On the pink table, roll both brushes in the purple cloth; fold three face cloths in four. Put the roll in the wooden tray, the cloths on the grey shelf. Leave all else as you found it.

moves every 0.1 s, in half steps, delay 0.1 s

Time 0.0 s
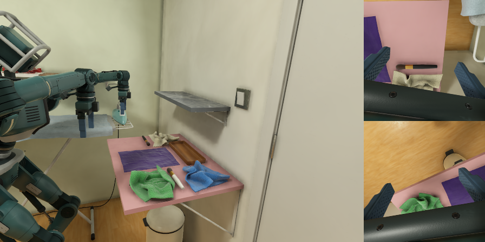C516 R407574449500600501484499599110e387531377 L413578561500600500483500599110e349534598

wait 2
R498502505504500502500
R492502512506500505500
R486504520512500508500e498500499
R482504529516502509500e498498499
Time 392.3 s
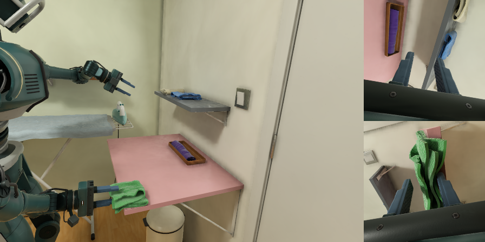C516 R448621417591507540494600497041e403570337 L436540520581547535543412519036e350528561

hold
R500500500500500500497
R500502500
R500502500500500500497
hold
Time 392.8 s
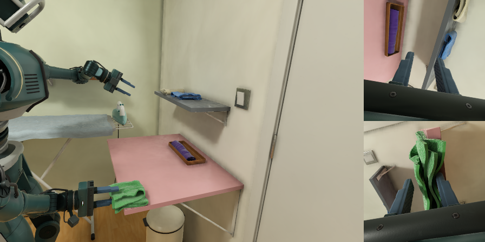C516 R448622417591507540494600497035e403570337 L436540520581547535543412519036e350528561

R500500500500500500497
hold
R500500500500500500497
hold
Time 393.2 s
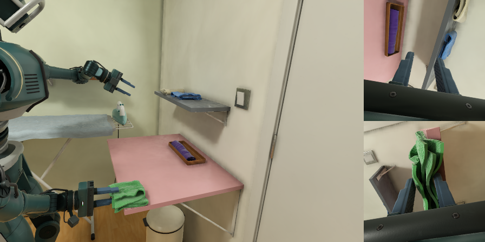C516 R448622417591507540494600497029e403570337 L436540520581547535543412519036e350528561

R500500500500500500497
hold
R500500500500500500497
hold
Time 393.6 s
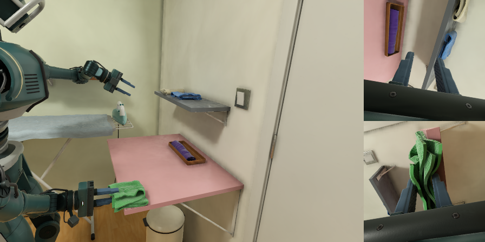C516 R448622417591507540494600497023e403570337 L436540520581547535543412519036e350528561

R502500501500500500497
hold
R500500500500500500497
hold
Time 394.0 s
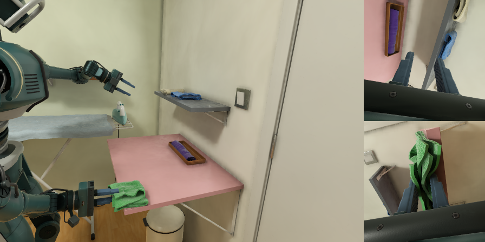C516 R448622417591507540494600497018e403570337 L436540520581547535543412519036e350528561

R500500500500500500497
R500500500
R500500500500500500497
hold
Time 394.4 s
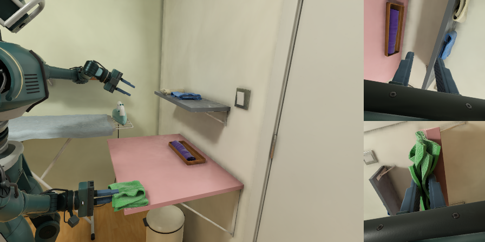C516 R448622417591507540494600497013e403570337 L436540520581547535543412519036e350528561

R500500500500500500497
hold
R500500500500500500497
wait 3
R502500501
hold
hold
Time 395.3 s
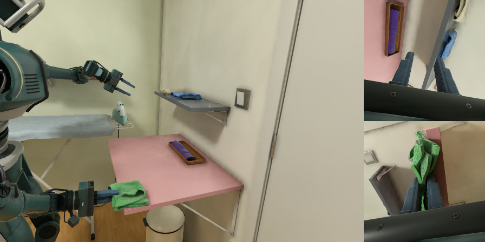C516 R448622417591507540494600498011e403570337 L436540520581547535543412519036e350528561

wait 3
R505486502497500507500
R509466504494502513500
R514446508492502518500
R516434514489500524500
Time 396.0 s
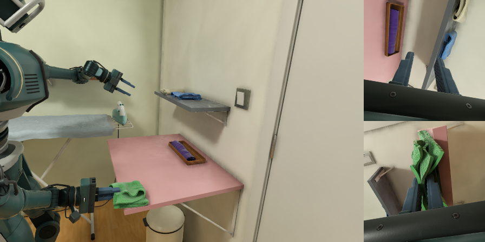C516 R449617417591514539487599495011e405565334 L436540520581547535543412519036e350528561

R518426519489500524500
R518426523490500522500e530460492
R517430530490500522500e534466502
R516428532490500522500
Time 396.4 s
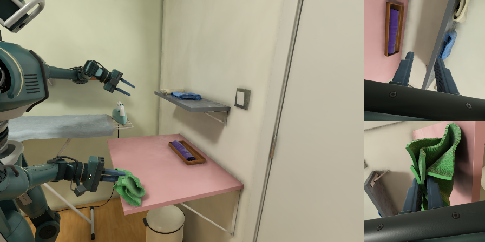C516 R453601422587532538471595487011e411556331 L436540520581547535543412519036e350527561

R516430533491500520500
R517430536491500520500
R515430540493500515500
R513432539496500509500
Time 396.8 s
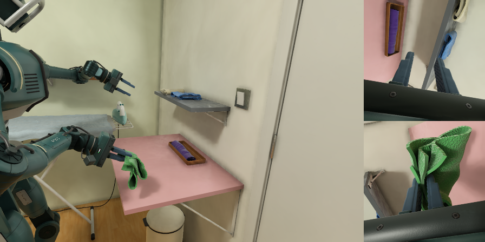C516 R456585430581547535457588481011e419553336 L436540520581547535543412519036e350527561

R513430539498500505500
R514430542498502505500
R515430544498502505500e547490561
R514432546499500506500
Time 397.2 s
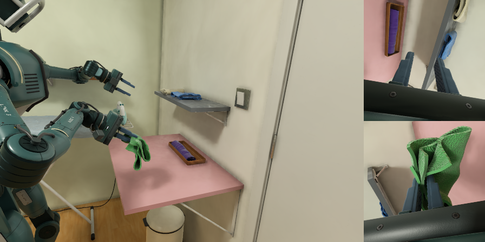C516 R459570438579551534453586479011e428553348 L436540520581547535543412519036e350527561

R514432546498500505500
R514432548498500505500
R514432548498500505500
R516432547
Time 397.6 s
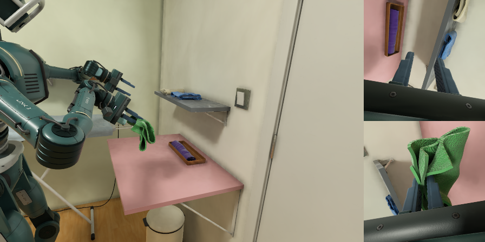C516 R462555449577555533450584478010e437549363 L436540520581547535543412519036e350527561

R516432547
R518432548503502497500
R517432549502500495500
R519432550503500493500
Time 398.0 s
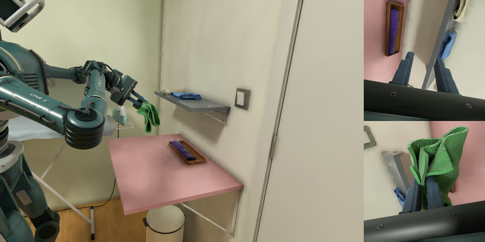C516 R466540459577554533450584478010e442542377 L436540520581547535543412519036e350527561

R519432550502500495500
R519432550502500495500
R519432550502500495500
R519436550502500495500
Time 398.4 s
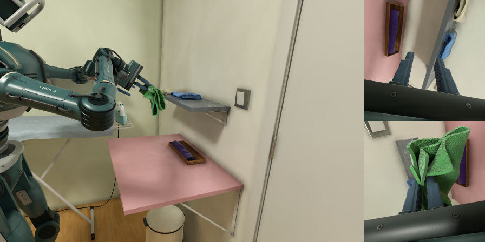C516 R470526470579550534454586480010e444534389 L436540520581547535543412519036e350527561

R516448542502500495500
R511462529
R507480514
R502494505
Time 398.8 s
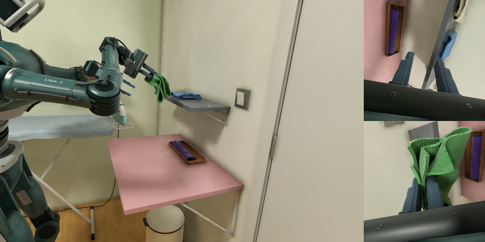C516 R473515478581548535456588481010e444528396 L436540520581547535543412519036e350527561

R500500500501500498500
hold
hold
hold
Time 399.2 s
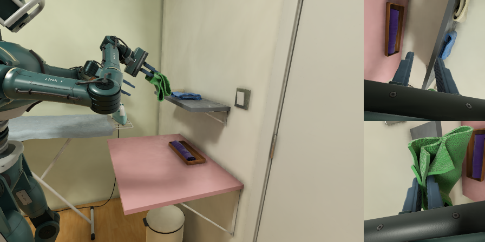C516 R473515478581547535457588481010e444528396 L436540520581547535543412519036e350527561

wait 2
B501500500
B510500500
B524500500
B536500500
B537500500
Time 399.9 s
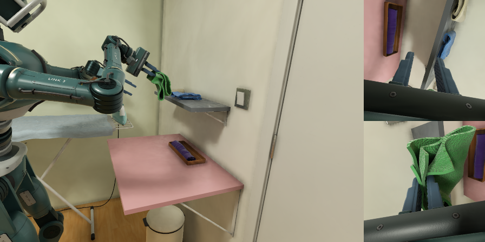C516 R478515480581547535457588481010e452528400 L441540522581547535543412519036e358527565

B528500500
hold
hold
hold
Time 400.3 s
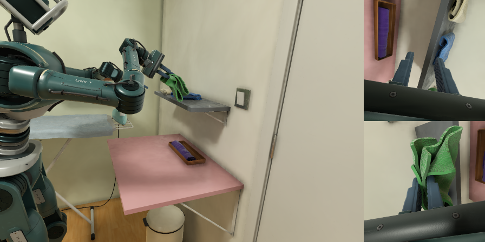C516 R488516485581548535457588481010e459528403 L452540527581547535543412519036e364527568

hold
hold
hold
hold
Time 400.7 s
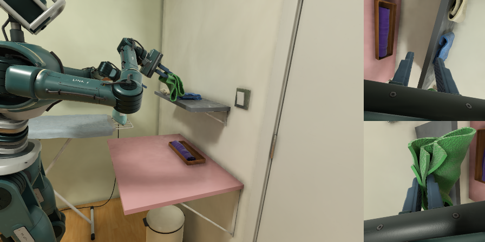C516 R487515484581547535457588481010e459528403 L451540526581547535543412519036e364527567

hold
hold
hold
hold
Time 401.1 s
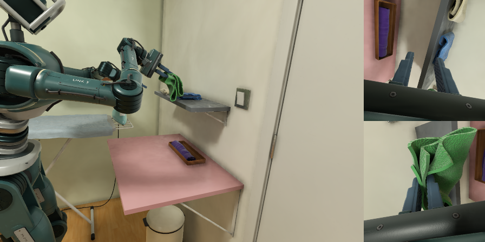C516 R487515484581547535457588481010e459528403 L450540526581547535543412519036e364527567

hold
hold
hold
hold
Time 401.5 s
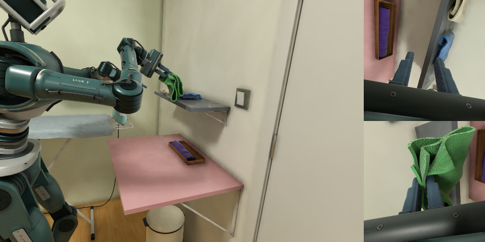C516 R487515484581547535457588481010e459528403 L450540526581547535543412519036e364527567

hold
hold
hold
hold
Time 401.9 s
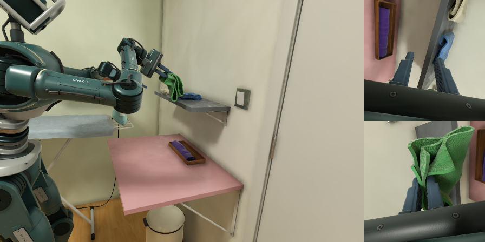C516 R487515484581547535457588481010e459528403 L450540526581547535543412519036e364527567

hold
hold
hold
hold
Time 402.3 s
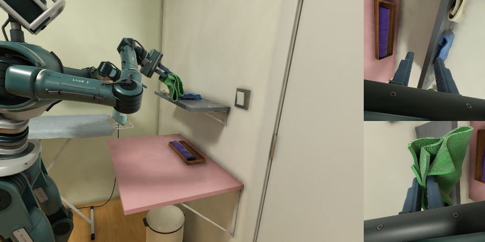C516 R487515484581547535457588481010e459528403 L450540526581547535543412519036e364527567

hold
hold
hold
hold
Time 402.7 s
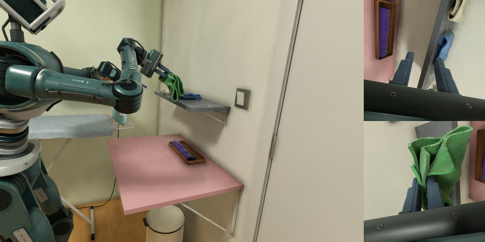C516 R487515484581547535457588481010e459528403 L450540526581547535543412519036e364527567

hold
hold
R513498506501500498500
R527498512502500496500
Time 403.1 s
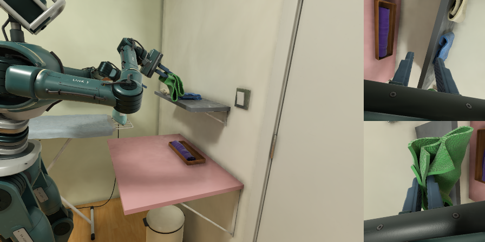C516 R488515485581547535457588481010e459528403 L450540526581547535543412519036e364527567

R545496518502500495500
R556496523503500493500
R561496525503500493500
R560496527503500493500
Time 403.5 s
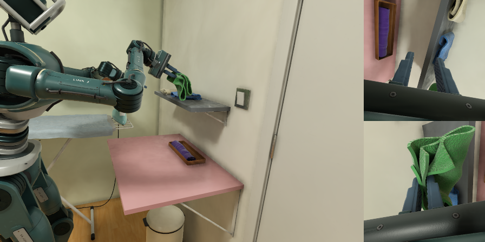C516 R499514489583543536461590483010e459528404 L450540526581547535543412519036e364527567

R560496527504500491500
R560496527504498491500
R561498525504498491500
R560498527504500491500
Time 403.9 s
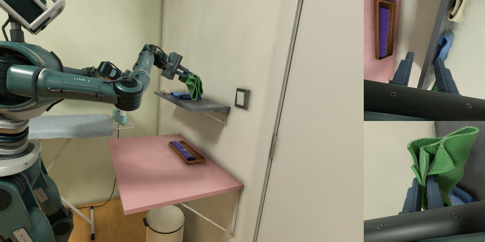C516 R513514495585537537466593485010e458527408 L450540526581547535543412519036e364527567

R560500527504500491500
R558500526505500489500
R557504524505500489500
R555508525504498491500
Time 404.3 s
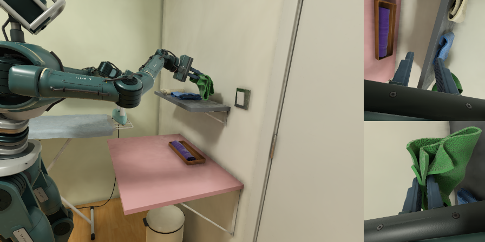C516 R526514501588530538472595488010e456526414 L450540526581547535543412519036e364527567

R544512520503498493500
R530514516502500495500
R514510508502500496500
hold
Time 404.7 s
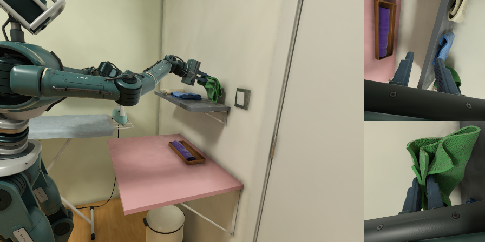C516 R533517504588527539476596489010e455526418 L450540526581547535543412519036e364527567

R501500498
hold
hold
R500498500501500498500
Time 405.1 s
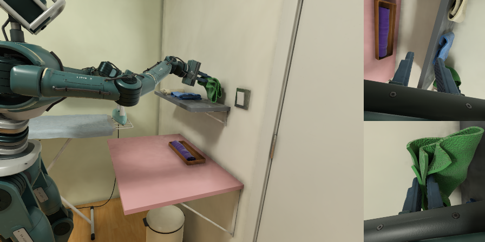C516 R533517504588526539476596489010e455526418 L450540526581547535543412519036e364527567

hold
R500500500
hold
R498502499
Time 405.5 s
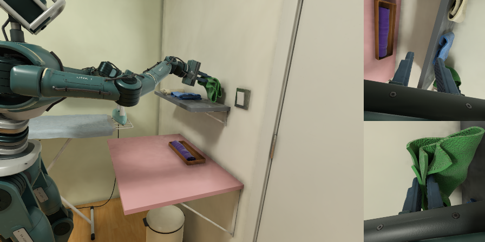C516 R533517504589526539476597490010e455526417 L450540526581547535543412519036e364527567

R491506496
R484510493
R476516489
R470518489
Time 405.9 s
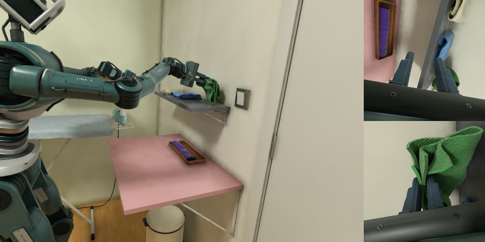C516 R530519503589526539477597489010e456529415 L450540526581547535543412519036e364527567

R469518486
R468516488
R467516485e505512474
R466512487
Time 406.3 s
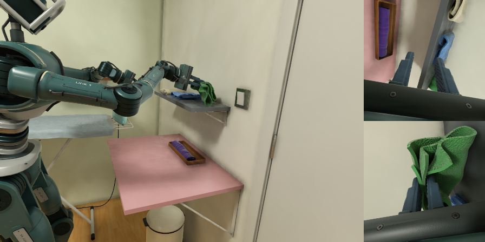C516 R523523500589526539477597489010e457533409 L450540526581547535543412519036e364527567

R469512486
R469512486
R467512485
R465512486
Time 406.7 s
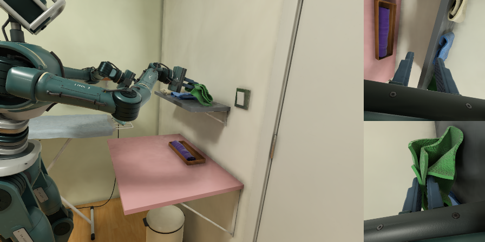C516 R515525497589526539477597489010e457536405 L450540526581547535543412519036e364527567

R465510484
R467510485
R467512485
R469514486
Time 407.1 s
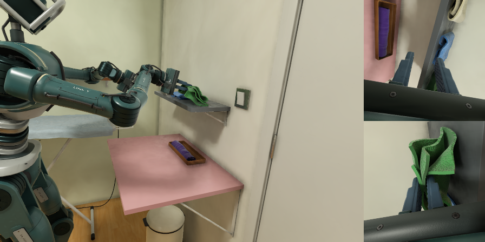C516 R508528493589526539477597489010e457539401 L450540526581547535543412519036e364527567

R470518489
R470520489
R473522488
R476530489
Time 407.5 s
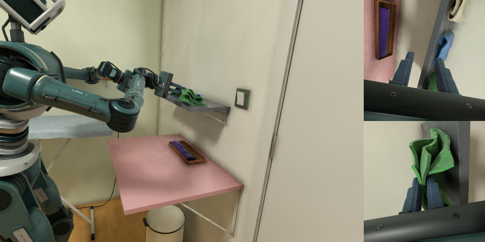C516 R502532490589526539477597489010e456543398 L450540526581547535543412519036e364527567

R480534491499500502500
R484534493500500504500
R491528496500500504500
R496520498
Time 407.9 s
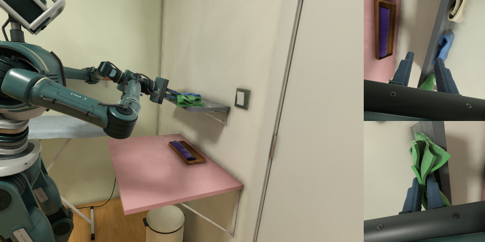C516 R498539489588528539474596489010e455547396 L450540526581547535543412519036e364527567

R498512499497500501500
R500506500
R500502500499500502500
hold
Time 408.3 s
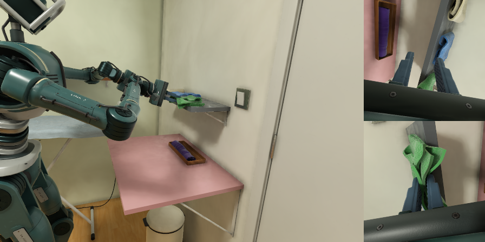C516 R498541489588529538473596488010e455547396 L450540526581547535543412519036e364527567

R500500500
hold
R501500503
R506500505
R513500506
R518500508
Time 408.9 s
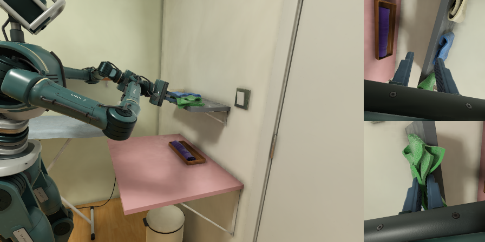C516 R499541489588529538473596488010e455547397 L450540526581547535543412519036e364527567

R522500510
R522500510
R522502510
R521502512
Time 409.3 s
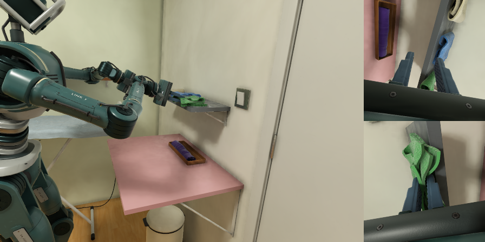C516 R503541491588529538473596488010e455546398 L450540526581547535543412519036e364527567

R521502512499500502500
R522500510
R522500510
R522500510
